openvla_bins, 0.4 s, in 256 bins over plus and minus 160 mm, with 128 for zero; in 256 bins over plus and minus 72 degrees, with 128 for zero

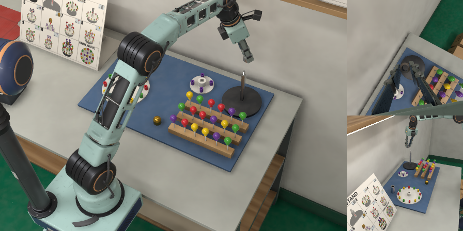R 251 -212 1647, 39 49 78, 28 75 -60, 26. Base. Camera 1421, -6 -62 -78

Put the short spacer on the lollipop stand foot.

131 135 133 128 129 129 38 128 128 128
